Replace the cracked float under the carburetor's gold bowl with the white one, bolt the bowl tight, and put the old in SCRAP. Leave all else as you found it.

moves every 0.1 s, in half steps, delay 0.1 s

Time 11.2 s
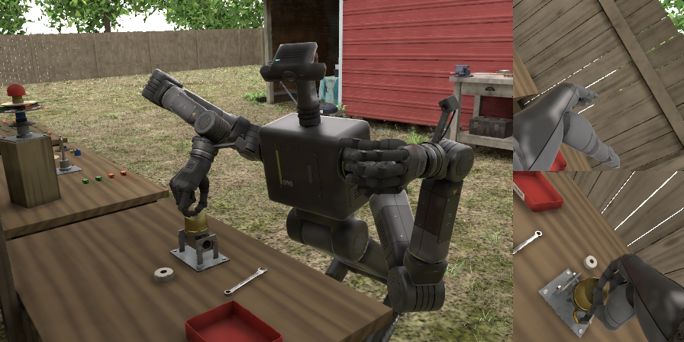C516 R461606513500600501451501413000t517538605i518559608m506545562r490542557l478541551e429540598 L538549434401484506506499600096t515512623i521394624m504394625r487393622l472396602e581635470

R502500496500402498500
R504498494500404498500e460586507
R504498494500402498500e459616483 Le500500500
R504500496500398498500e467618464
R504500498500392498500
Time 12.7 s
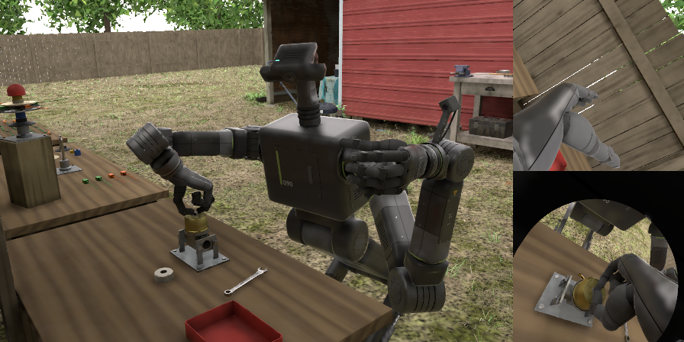C516 R462606511499600499582501558000t519537606i519558607m506545562r490543556l478542551e429572567 L539550434401484506506499600096t515512623i521394624m504394625r487393622l472396602e581635470

R504500504502390500500t501511494i502491495e583380461
R502500504502424500500t500504498i500497498e562418475
R502500502502462500500t500499500i499500500
Rt500498500i500501500
Rt500497500i500502500
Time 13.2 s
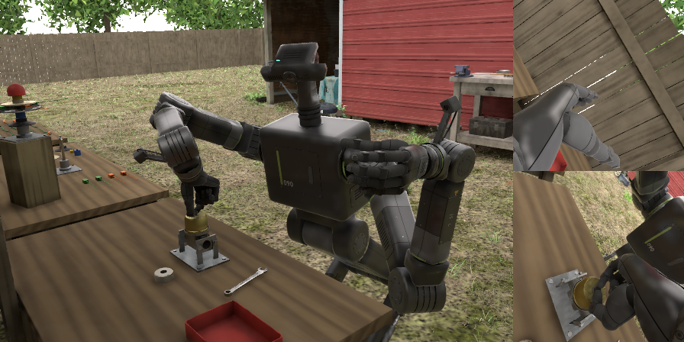C516 R462606511500600499525501597000t519538605i518559607m506545562r490543556l478542551e443551560 L539550434401484506506499600096t515512623i521394624m504394625r487393622l472396602e581635470

Rt500496500i500502500
R502498504t500496501i500503500
Rt500497500
R500498504500526500500m500499502r500499502l500499501
R498498502500570500500t499498500i499501500m500499506l500498503e481500519
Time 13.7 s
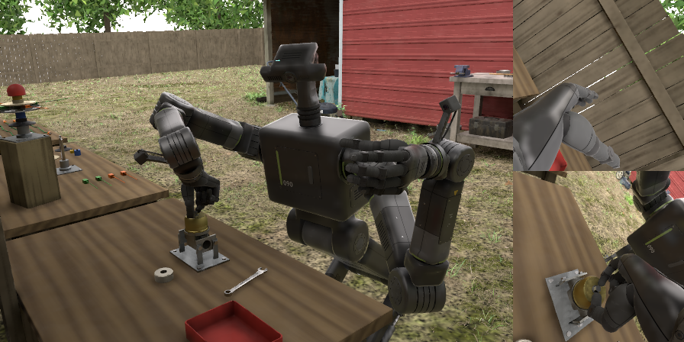C516 R463606511500600499523501597006t519533606i518563607m506545562r490543556l478542551e443551560 L539550434401484506506499600096t515512623i521394624m504394625r487393622l472396602e582635470

R496498500500606500500t499498501i499500501m500500507r500498506l501498506
R496498500500622500500m500500506r500499504l501499503e440524557
R496498502500624500500m500500506l500500502e427538572
R496498502500624500500r500500502l500500502e422552584 Le500504500
R496498502500622500500e429550596
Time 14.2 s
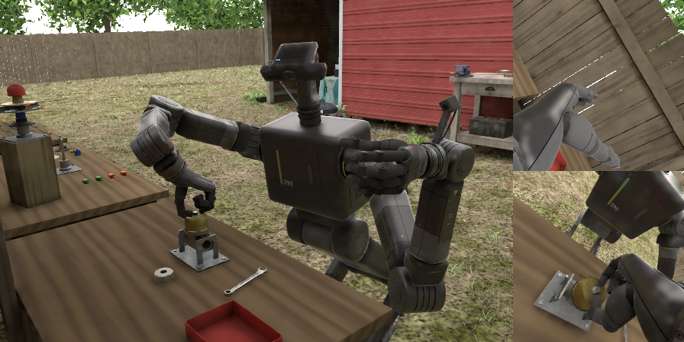C516 R462606511499600500585501553008t518531606i518563608m507544571r490541562l478540556e433554570 L539550434401484506506499600096t515512623i521394624m504394625r487393622l472396602e581635470

R498496502498622498500r500500502
R498496502498624498500r500500502l500500501
R498496504498622500500r500500502e482462602
R498498504498622500500m500500501l501500501
R498496506498616500500e518422579
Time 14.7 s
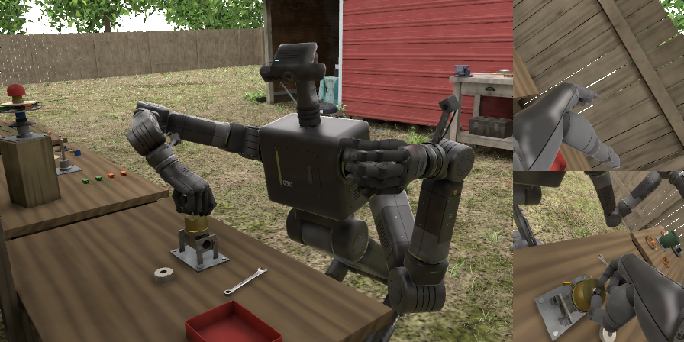C516 R461606511499600501590501457008t518531606i518563608m507544574r490541565l478540558e422558593 L539550434401484506506499600096t515512623i521394624m504394625r487393622l472396602e582635470

R498498506498610500500
R500498504498600500500l500499501e557392538
R502498504498596500500
R502496504500592500500e612366491
R502496504500592498500
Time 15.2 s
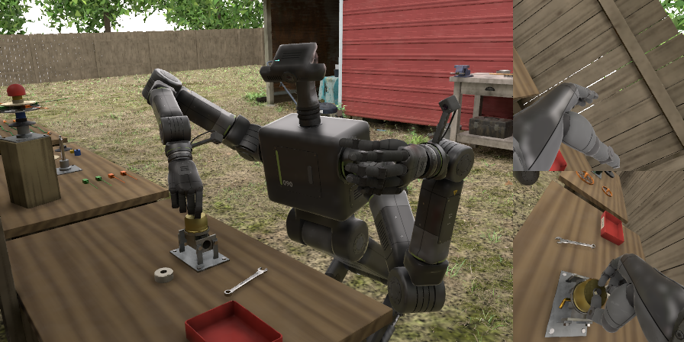C516 R461606511500600501525501403008t518531606i518563608m507543574r490541565l479539560e431535606 L539550434401484506506499600096t515512623i521394624m504394625r487393622l472396602e582635470

R500496504500592498500e669376455
R498498506500594500500e668404447
R498498504500598500500e624446448
R500498504498604500500e562484449
R500498504498612500500e515510441
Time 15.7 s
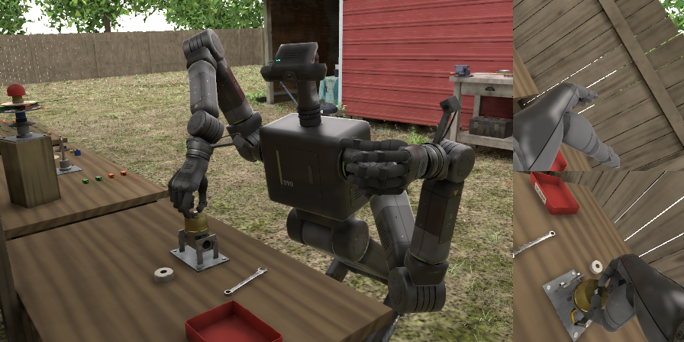C516 R461606512500600501459501409008t518531606i518563608m507543574r490541565l479539560e465510596 L539550434401484506506499600096t515512623i521394624m504394625r487393622l472396602e581635470

R500498502498618500500e490526427
R504500502500622500500e473544414
R506500502500624500500e461560407
R506500504500624500500e451576406
R504498504500624498500e451582412
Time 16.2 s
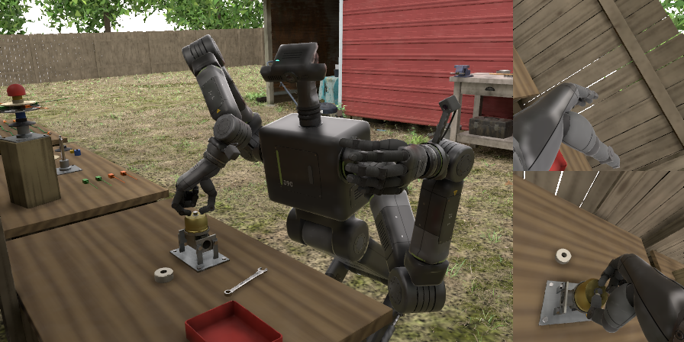C516 R461606512500600499401500488008t518531606i518563608m507543574r490541565l479539560e463517580 L539550434401484506506499600096t515512623i521394624m504394625r487393622l472396602e581635470

R502500504502624498500
R502500504502606498500t500505500i501495500e491554438
R502500502502564500500
R502498502500526498500i501495500
Ri500500499
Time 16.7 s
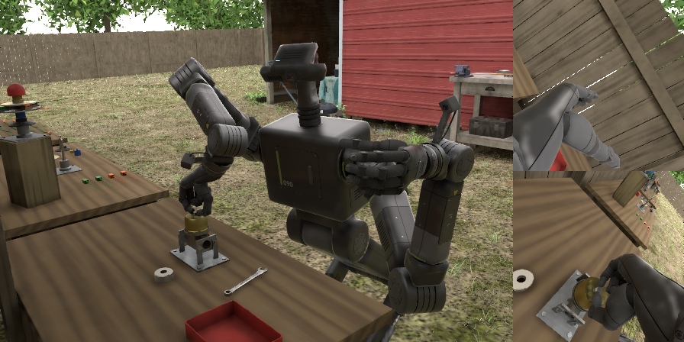C516 R462606512500600500427500568003t518534606i518560609m507543574r490541565l479539560e458531564 L539550434401484506506499600096t515512623i521394624m504394625r487393622l472396602e582635470

hold
R500500502t500501500
Rt500502500
Rt500503500
hold
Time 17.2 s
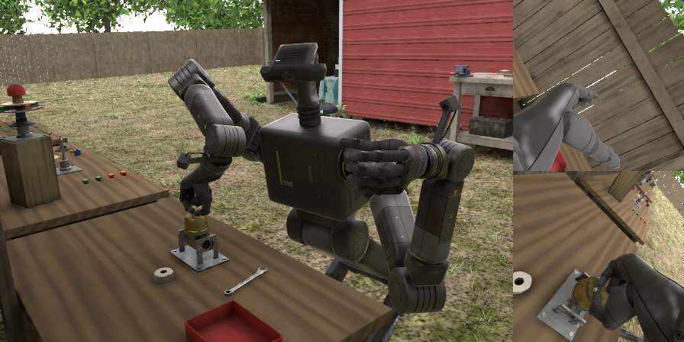C516 R462606512501600500429501570001t518536606i518561608m507544574r490541565l479539560e458531564 L539550434401484506506499600096t515512623i521394624m504394625r487393622l472396602e582635470

hold
R498498504500456500500t500500499i500497499m500500499
R496498504500410500500t500506495i501491496m500500497r500500498l500501498
R496498504498380500500t501511492i502487493r500500497l501500497
R498496504498376500500t502513491i503487492m500500497l501500497e453486570
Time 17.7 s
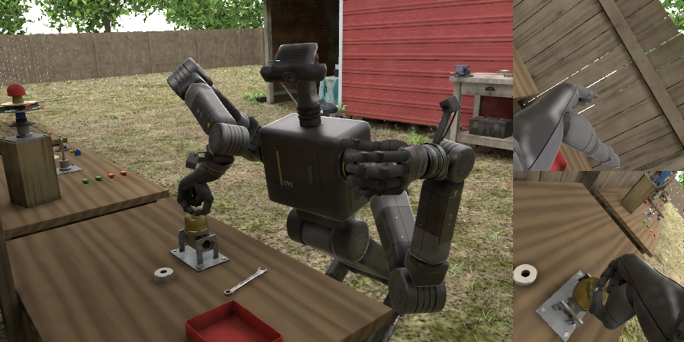C516 R462606512501600500413501550000t518538606i518560607m507544573r490541565l479539559e455530567 L539550434401484506506499600096t515512623i521394624m504394625r487393622l472396602e582635470

R498496502498378500500t502514491i503487492m500500497r500500497l501501497
R496496502500378500500m500500497r500500497l501500498e434508585
R496496500500378500500t503514492i499487493m500500497l500500498
R498496498500376500500m500500497r500500497l500500498e421540594
R498498498498378500500
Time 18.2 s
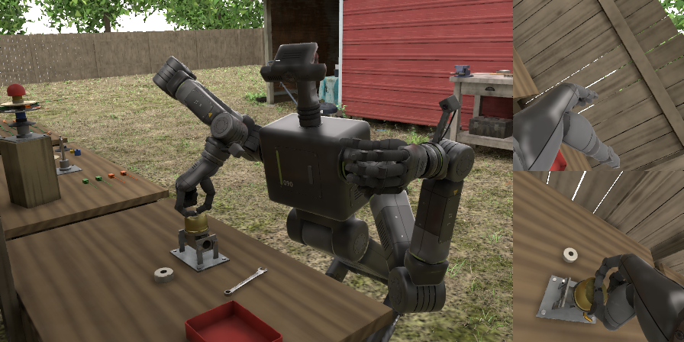C516 R461606513501600501412501453000t517538606i523558607m507544568r491541560l479539555e441530586 L539550434401484506506499600096t515512623i521394624m504394625r487393622l472396602e581635470

R496498500498380500500t504515491i501487492m500500497r499501497l500501498e428566586
R496498498498386500500
R496500498500398500500
R500500496500404500500m500501498r500501499l500501499
R500498496500406498500e460586505
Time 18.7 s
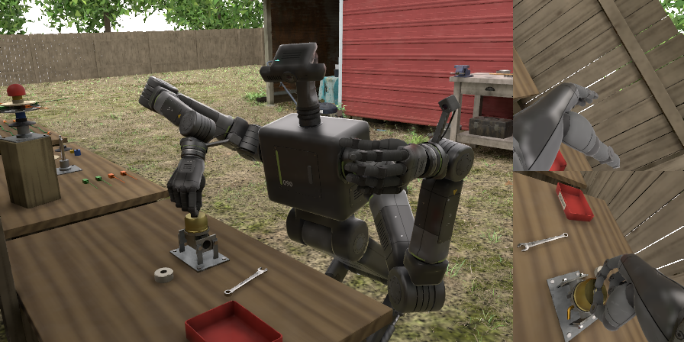C516 R461606512500600501487501401000t517538606i522557608m507544564r490541557l479541552e425545604 L538549434401484506506499600096t515512623i521394624m504394625r487393622l472396602e581635470

R502498496500406498500e457610483
R502500496500400498500
R502500496502398498500
R502500496502390500500t504515491r500501499
R504500496502384498500
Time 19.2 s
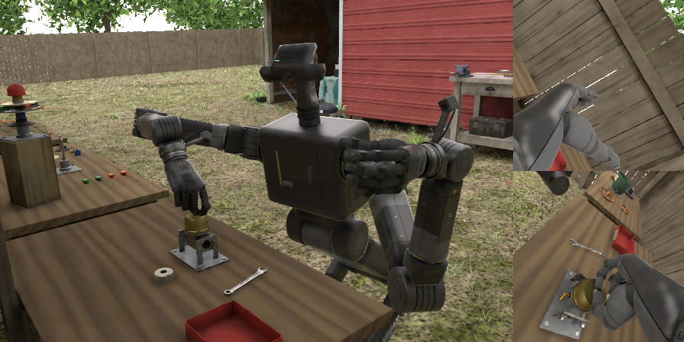C516 R461606512499600500561501421000t517538606i522557608m507545563r490542556l478542551e418566601 L538549434401484506506499600096t515512623i521394624m504394625r487393622l472396602e582635470

R504500496502376498500e522536396
R506500498502374498500
R506500500502374500500e545508384
R506500500502376500500
R506500502504376500500e559482401
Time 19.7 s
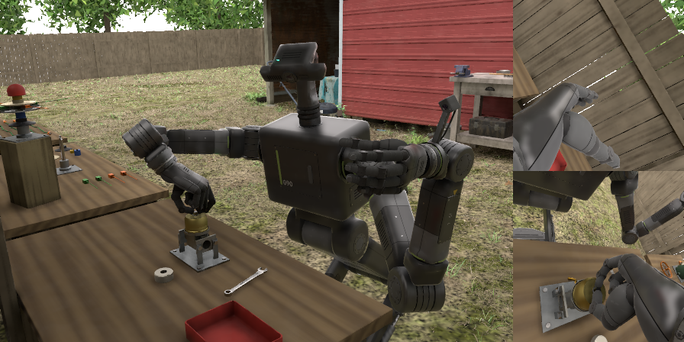C516 R461606511499600499600501505000t519538606i523558608m507545563r490543556l478542551e422574579 L539550434401484506506499600096t515512623i521394624m504394625r487393622l472396602e581635470

R506500502504380500500e562454419
R506500504504384500500t504515491i499486491e569408436
R506500504502384500500e581380452 Le500500500
R504498504502396500500t502510495i499489494e579390464
R502498504502430502500t499503499i503496499e558428477
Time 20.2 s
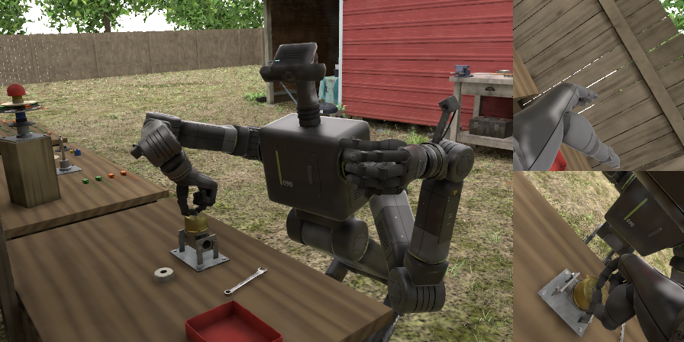C516 R462606511500600499552501585000t520538606i518559608m507545563r490543556l478542551e437560562 L538550434401484506506499600096t515512623i521394624m504394625r487393622l472396602e581635470

R500500504502468500500t498499500i504500500
R500500502t499498500i504501500
Rt499497500i501502500
Rt500497500i501502499
Rt499495500i499504499m500499504r500498502l500499502
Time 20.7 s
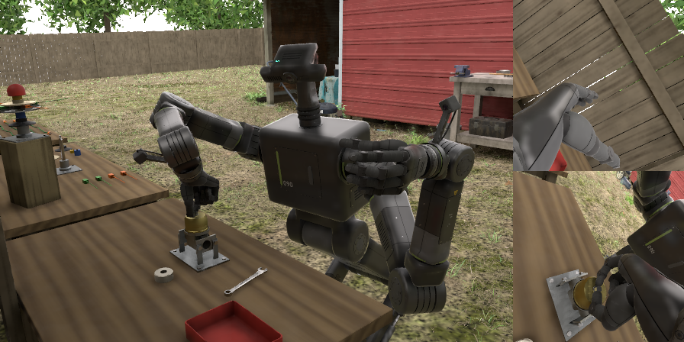C516 R462606511500600499523501597001t519536606i522561608m507545563r490543556l478542551e443551560 L538550434401484506506499600096t515512623i521394624m504394625r487393622l472396602e582635470

Ri498504500m500499506r500498506l500499503
R500498504500502502500t499497500i497502500m500500506r500500505l501497504
R500498504500534500500t499498500i497500500m500500506r500499503l501499505
R500498502500578500500m500500505r500500502e478500524
R498498500500612500500r500500502l500500503
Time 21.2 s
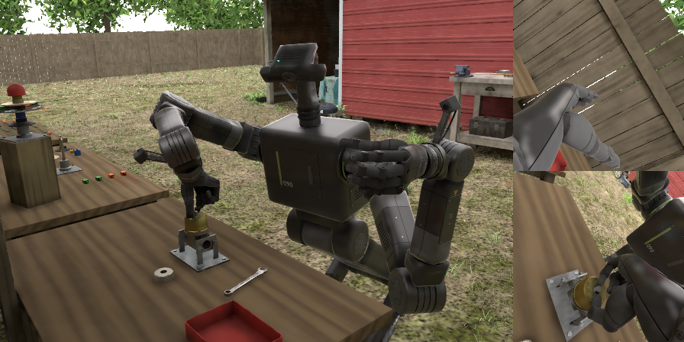C516 R462606511499600499528501596008t518531606i519564608m507544570r490541561l479539556e443551560 L539550434401484506506499600096t515512623i521394624m504394625r487393622l472396602e582635470

R496498500500624500500i499499500m500500502r500500502e438526557
R496498502500626500500r500500502e424542576
R496498502500624498500r500500502l500500501e421556588 Le500502498
R496496502498622500500r500500502e431544598
R498498502498624500500
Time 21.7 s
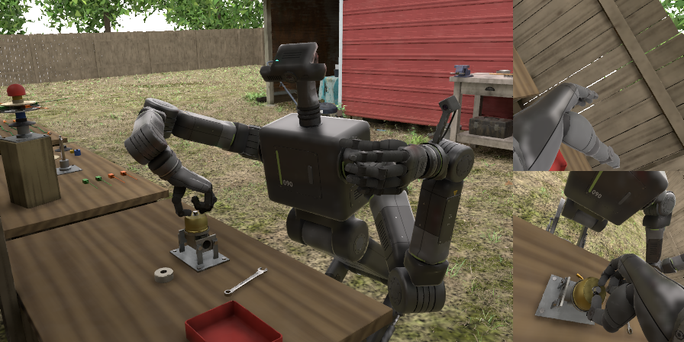C516 R462606511499600501591501541008t517530606i518563608m507544574r490541564l478539559e429556575 L539550434401484506506499600096t515512623i521394624m504394625r487393622l472396602e581635470

R498496504498624500500e466484609
R498496504498624498500
R498496504498620500500e501440594
R498498504498616500500
R500498504498610500500e543400557
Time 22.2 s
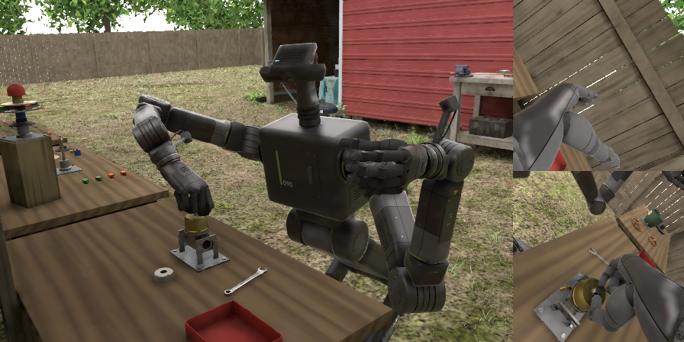C516 R461606511499600501578501438008t517530606i518563608m507544574r490541566l478539560e422554598 L539550434401484506506499600096t515512623i521394624m504394625r487393622l472396602e582635470

R500498506498602498500
R502496504498596500500e595368509
R502498504500594500500e631356486
R502496504500592500500
R500498506500594500500
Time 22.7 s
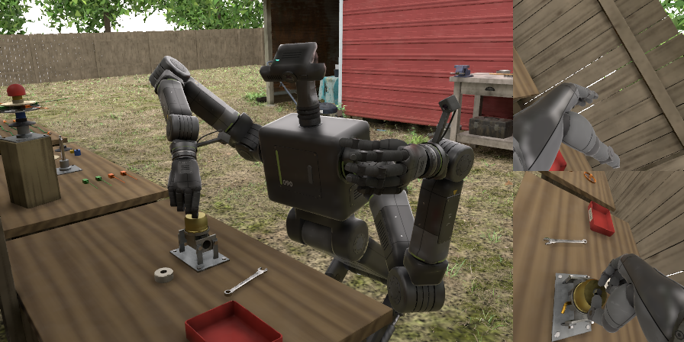C516 R461606512500600501507501400008t517530606i518563608m507544574r490541566l478539560e439526605 L539549434401484506506499600096t515512623i521394624m504394625r487393622l472396602e581635470

R500496504500598500500e666418445
R498498506500602500500e614458447
R498498504498610500500e550492446
R498498504498618500500e507514439
R502498502498622500500e482532423
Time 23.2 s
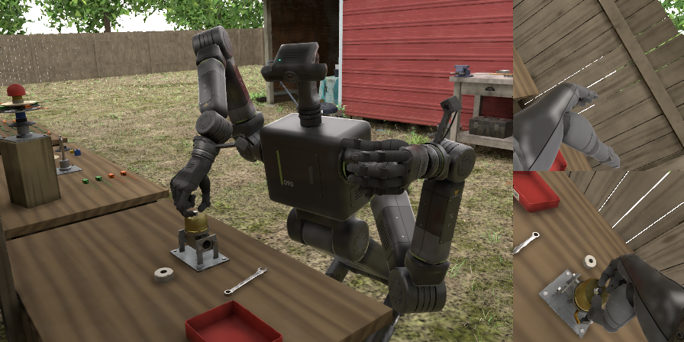C516 R461606512501600501440501420008t517530606i518563608m507544574r490541566l478539560e470509593 L539550434401484506506499600096t515512623i521394624m504394625r487393622l472396602e581635470

R504500502500624500500e465548412
R506500502500624500500e453564407
R506500502500626498500e445578408
R504500504500624498500e457576415
R502498504502620498500t500501500i500499500e470570426
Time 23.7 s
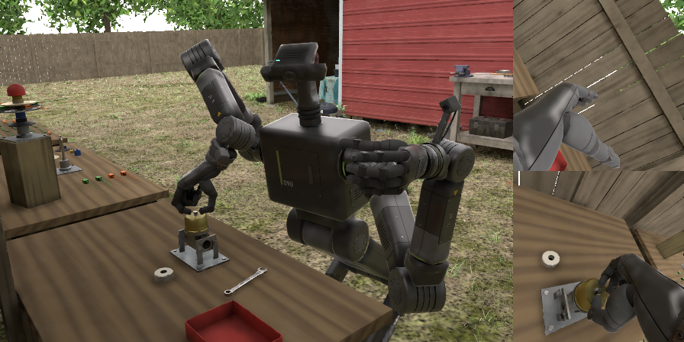C516 R462606512500600499401500517008t517530606i518563608m507544574r490541566l478539560e463520574 L539550434401484506506499600096t515512623i521394624m504394625r487393622l472396602e581635470

R502500504502588498500t500505500i500495500e482552449
R502500502502548500500
Ri501495500
Ri500501500
Rt500501500i500501499
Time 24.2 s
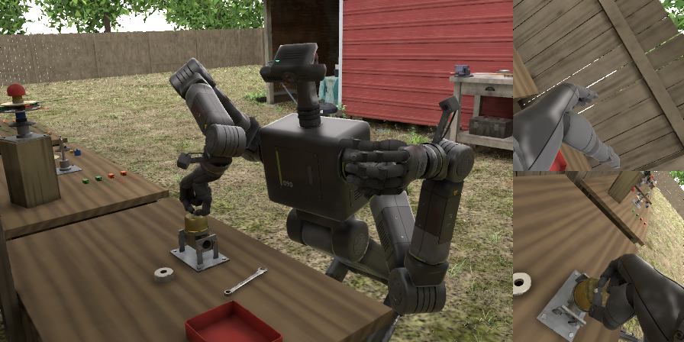C516 R462606512500600500429500570002t517535606i518560608m507544574r490541566l478539560e459530564 L539550434401484506506499600096t515512623i521394624m504394625r487393622l472396602e581635470

Rt500502500
Rt500502500
Rt500503500
R500498504
R500498504498498500500t500499500
R500498504498464498500t501501498i501496498m500500499l501500499
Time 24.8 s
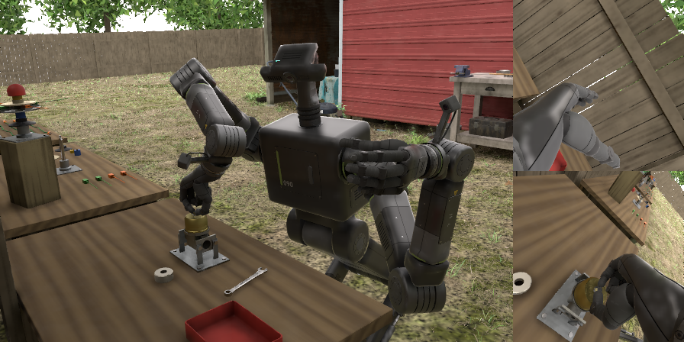C516 R462606512500600500428500570000t517538606i518561607m507544574r490541566l478539560e459530564 L539550434401484506506499600096t515512623i521394624m504394625r487393622l472396602e581635470

R498498504500420498500t501508495i502491496m500500497r500500497l501500497
R496498504500388500500t502513492i503486493
R496496504500380500500m500500497r500500497l501500497e455486566
R496498500498376500500t502513492i500487493m500500497r500500497l501500498
R496498498500378500500t503514492m500500497l500500498
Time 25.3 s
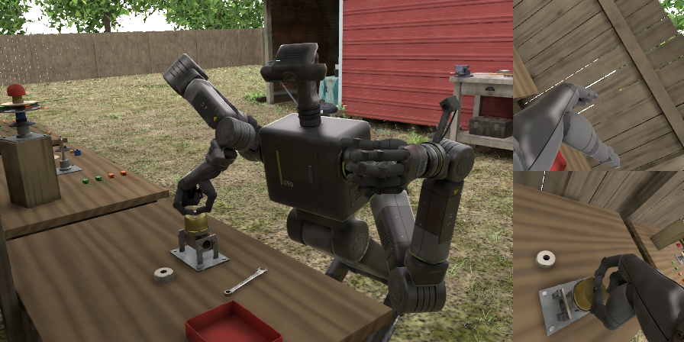C516 R462606513501600500401501516000t517538605i525557607m507544571r490541563l479539556e452528573 L539549434401484506506499600096t515512623i521394624m504394625r487393622l472396602e581635470

R496498498500378500500m500500497r500500497l500500498e425522588
R494498500500378500500t504514492m500500497l500500498
R490498501498376500500t504514492i498494498m500500497r499500497l500501498e419550599
R490498499498378498500t503515492i498495498m500500497l500501498e423566590
R490498497498386500500i497495498r500501498e435570573
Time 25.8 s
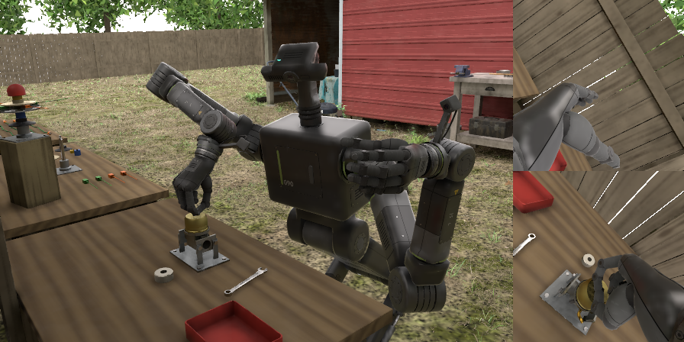C516 R462606513500600501442501418000t518540605i524550604m507544565r490540558l479540553e435534594 L539549434401484506506499600096t515512623i521394624m504394625r487393622l472396602e581635470

R490500495500396500500t502515491i497494497m500501498l500501499e448570550
R489500493500402500500t502516491i497493496r500501499e452578532
R489500491500404498500i498491495r499501499l500501499e451600510
R487500491500404498500i501489493l500501499e449628486
R487502493502400498500i501489492r500502499e461636463
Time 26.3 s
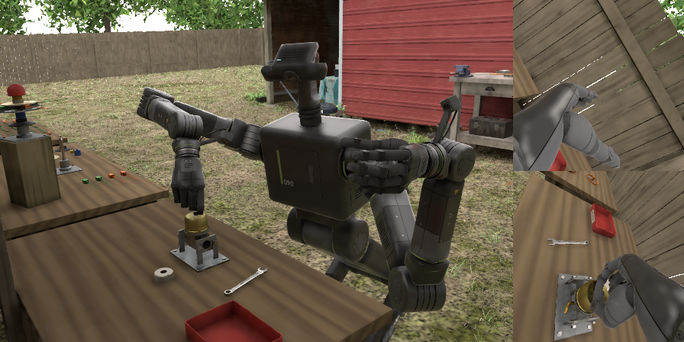C516 R463605512499600500523501403000t519542606i520551607m507545563r490542556l478541551e422551605 L539549434402484506506499600096t515512623i521394624m504394625r487393622l472396602e581635470

R487504493502392498500e479614441
R487504493502384498500e498576426
R489504491502380496500e513548409
R491504489502378496500e524534398
R495504486502378498500e536514391
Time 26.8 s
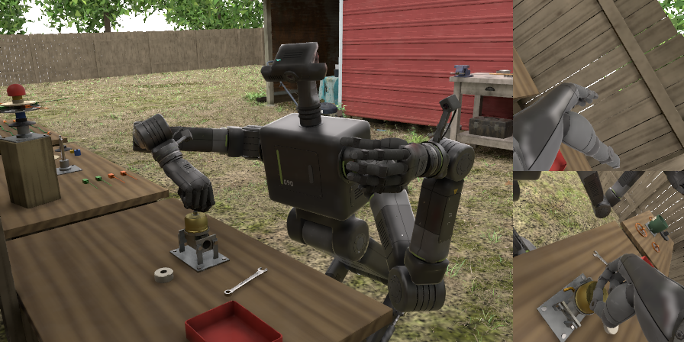C516 R462605513498600500591502459000t520542606i520552606m507545563r490543556l478542551e418573593 L539549435401484506506499600096t515512623i521394624m504394625r487393622l472396602e581635470

R497504486502376498500e547500386
R499504486502376500500e555494387
R503504486504380498500e560478399
R507504487504382500500e564448417
R511504487504384500500e575398434
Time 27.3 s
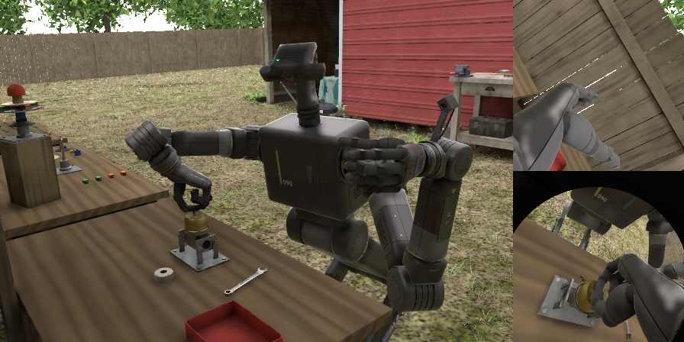C516 R461605513499600499584501554000t519543605i520553606m507545563r490543556l478542551e427573570 L538549435401484506506499600096t515512623i521394624m504394625r487393622l472396602e581635470

R513504489502384500500e588372447 Le500500500
R513504491502400500500t501513492i502488493l500500501e585386461
R515502493502434500500t499504496i500495497m500499504r500499502l500500502e558434475
R516504495502470500500t499493500i499505500m500500507r500498507l501498506e531474484
Rt498487503i498510502m499499510r500498506l501498505e511498489
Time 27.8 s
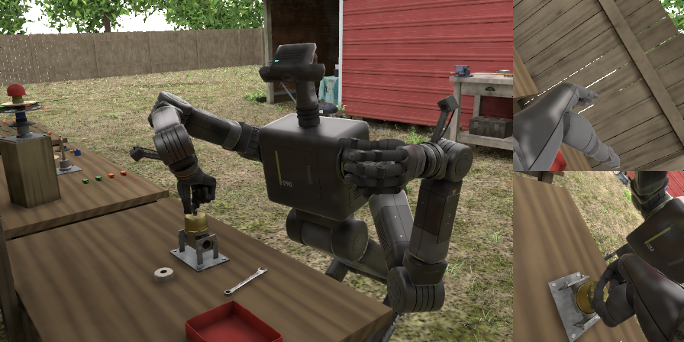C516 R460605512499600499527502596000t519544605i519553606m507544564r490543556l478542551e442551561 L538550434401484506506499600096t515512623i521394624m504394625r487393622l472396602e581635470

Rt498488502i498511503
Rt499492501i498511504r500500502l500500502
Rr500500502
Rt500499500i500500501m500500501r500500502l500500502
Ri500497500r500500502
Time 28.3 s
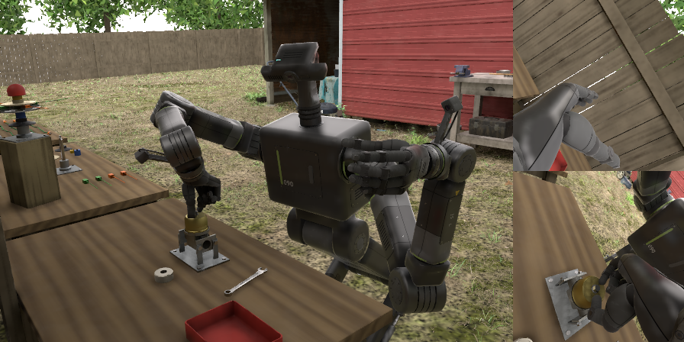C516 R463606511499600499523501597010t517530606i517567608m506543574r490541564l478540557e444550560 L540550434402484506506499600096t515512623i521394624m504394625r487393622l472396602e582635470

hold
R494498506r500499501l501500501
Rr500499501
R496498506l500499501
hold
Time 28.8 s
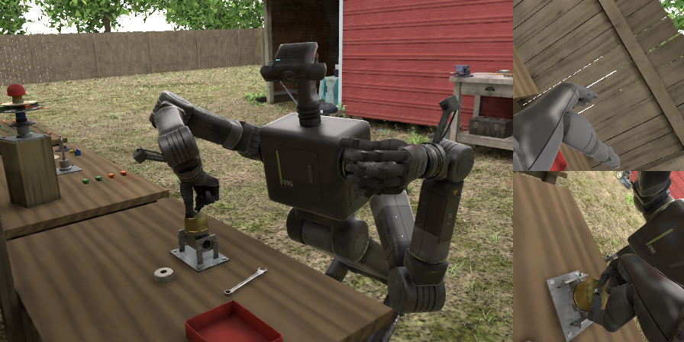C516 R462606512499600499523501597008t517530606i517564608m506543574r490540566l479540559e443550560 L539550434401484506506499600096t515512623i521394624m504394625r487393622l472396602e581635470

hold
R500498502
R500498502500508500500l501500500
R500498502500546500500e489504509
R498498500500590500500e474502528
R496498500500618500500e453512546
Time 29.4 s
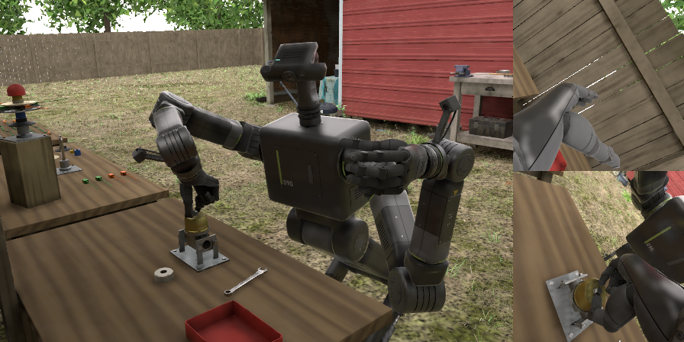C516 R462606512499600499526501596008t517530606i517564608m506543574r490540566l479539560e442550561 L539550434401484506506499600096t515512623i521394624m504394625r487393622l472396602e581635470

R496498500500624498500e437524565
R498498502500624498500e426540578
R498498502498624500500e421556592 Le498502500
R498498502498624500500
R496496502498624500500
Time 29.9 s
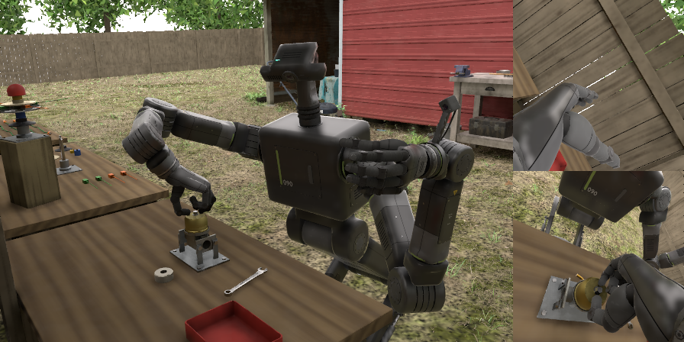C516 R461606511499600501596501526008t517530606i517564608m506543574r490540566l479539560e428557576 L539550434401484506506499600096t515512623i521394624m504394625r487393622l472396602e581635470

R498496504498624500500
R498496504498622500500e488460601
R498498504498620500500e507438590
R498496504498614498500
R500498506498606498500e548400550
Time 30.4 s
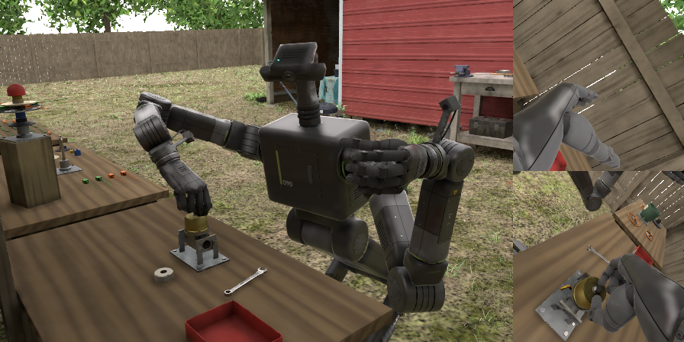C516 R460606512499600502574502433008t517530606i517564608m506543574r490540566l479539560e422552600 L539550434401484506506499600096t515512623i521394624m504394625r487393622l472396602e581635470

R500496504498600500500
R502496504498596500500
R502498504500594500500e639358477
R502498504500592500500
R500498504500594500500e680388446
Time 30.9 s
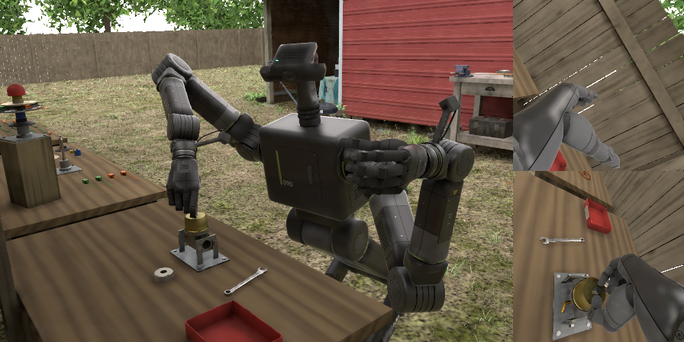C516 R460606512500600501509501400008t517530606i517564608m506543574r490540566l479539560e441525605 L539550434401484506506499600096t515512623i521394624m504394625r487393622l472396602e581635470

R500496506498596500500e648432446
R498498506498598500500e595468453
R498498504500606500500e544496448
R500498502500614500500e505516437
R502498502500620500500e480532423
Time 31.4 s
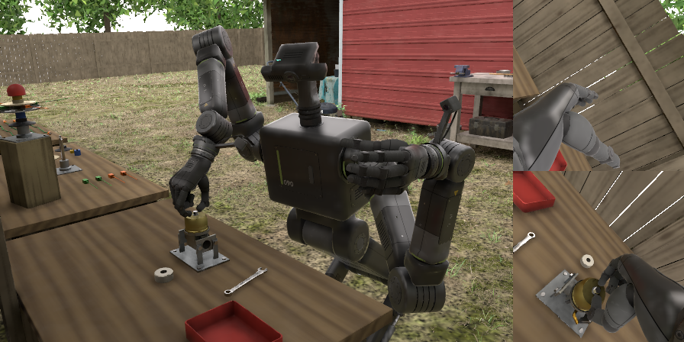C516 R460606513500600500430501428008t517530606i517564608m506543574r490540566l479539560e470509593 L539550434401484506506499600096t515512623i521394624m504394625r487393622l472396602e581635470

R504498502500624500500e463548415
R504500502500624500500e453562409
R506500504500624498500e445578408
R504500504500624498500e459574417
R504500504500618498500t500502500i500497499e470570426
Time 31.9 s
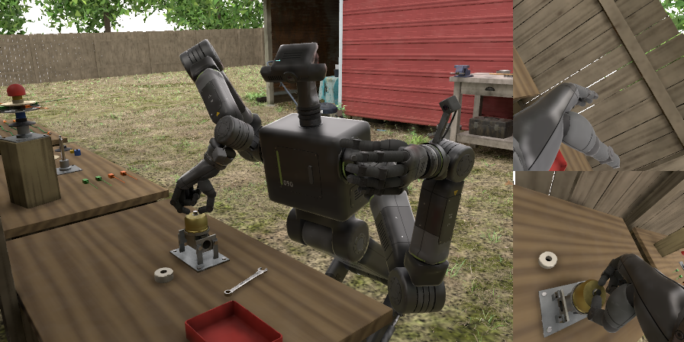C516 R461605513500600499402500519008t517530606i517564608m506543574r490540566l479539560e462520574 L539550434401484506506499600096t515512623i521394624m504394625r487393622l472396602e581635470

R502500502502584500500t500505500i501494499
R502500502502542500500
R500500504500514500500i500495500
Ri500495500
Rt500496500i500495500
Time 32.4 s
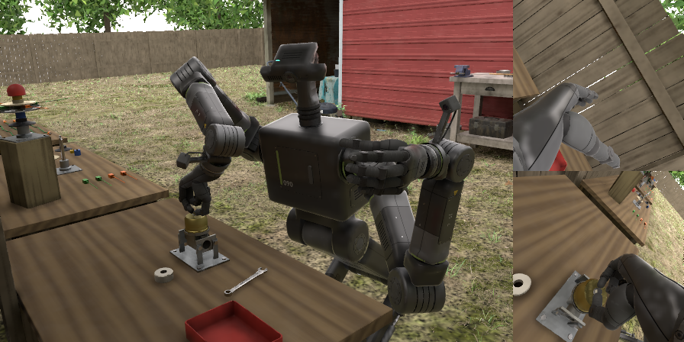C516 R461606513500600500429500570001t517535606i518558608m506543574r490540566l479539560e459530564 L539550434401484506506499600096t515512623i521394624m504394625r487393622l472396602e581635470

Rt500499499i500498499
Rt501507496i501494496m500500498r500500498l500501498
R500498502500478498500t502513494i503489493m500500497r500500497l500500497
R498498502500436500500i502489493m500500497r500500497l501500497
R496498504500400500500t501513493i502487492m500500497r500500497l501500497
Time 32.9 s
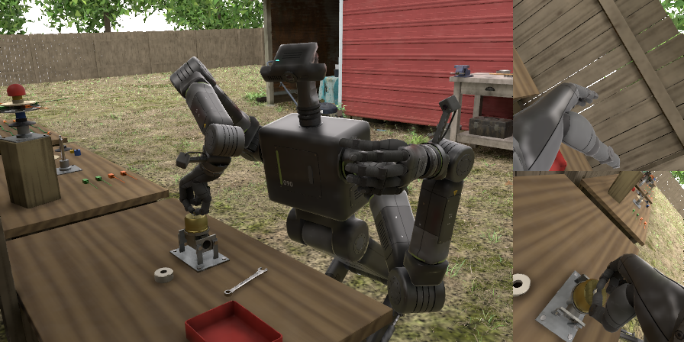C516 R461606513500600500427500568000t518535606i519556608m506543572r490540564l479539558e458530565 L539550434401484506506499600096t515512623i521394624m504394625r487393622l472396602e581635470

R496498502498380500500t502514493i500486491m500500497r500500497
R496498502500376498500m500500497r500500497l500500498e425512572
R496498504500374500500t503514492m500500497r500500497l500500498
R496500504500378500500m500500497l500500498
R496500504500376500500m500500497r500501498l500501498
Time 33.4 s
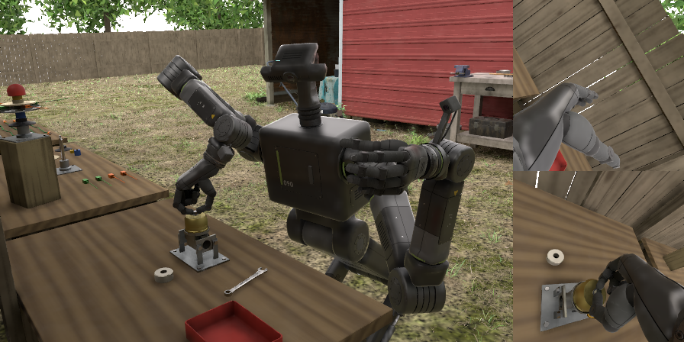C516 R461606512501600500401501484000t517535606i519555608m506543568r491540560l479539554e445530580 L539550434401484506506499600096t515512623i521394624m504394625r487393622l472396602e581635470

R496500502500376500500e419552595
R498500502500376500500m500501498r499501498l500501499
R498500504498380500500
R498500504498388498500e447570566
R496500504498396498500m500501499r500502499l500501499
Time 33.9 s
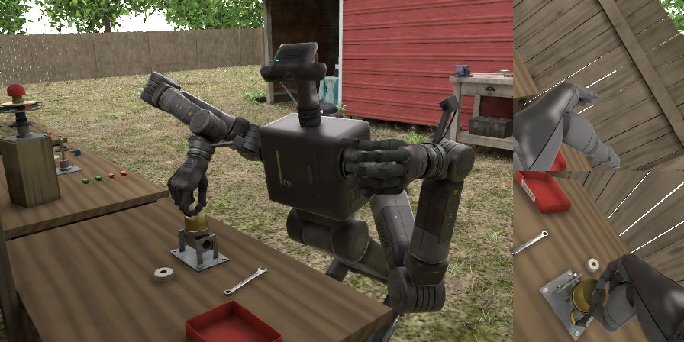C516 R461605512500600501460501408000t518535606i519556608m506544564r490541557l479541552e428542600 L539550434401484506506499600096t515512623i521394624m504394625r487393622l472396602e581635470

R498500502500402500500e460578523
R498500502500404500500e458604497
R496500502500400498500e462626473
R496500502500394498500e474624452
R496500502500386498500
